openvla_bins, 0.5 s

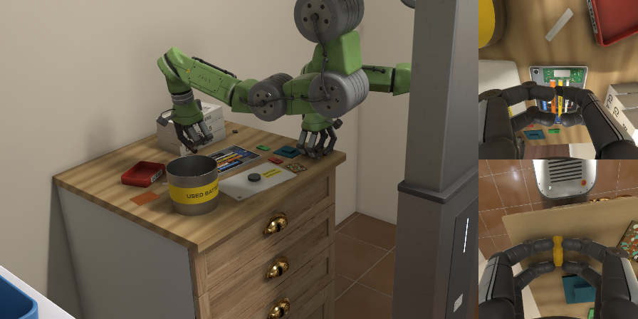R 231 -10 1765, 6 91 42, -75 32 -59, 9, tips 18 -13 130, 18 12 130, -18 12 130, -18 -12 130. L -125 -29 1666, 16 86 49, -64 -29 72, 0, tips 0 0 147, 18 -11 108, -18 -11 108, -18 11 108. Base. Camera 1628, -6 -91 -41

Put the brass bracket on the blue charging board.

114 116 123 128 128 128 0 128 128 128 128 128 128 128 128 128 128 128 128 128 128 128 128 128 128 0 128 128 128 128 128 128 128 128 128 128 128 128 128 128 128
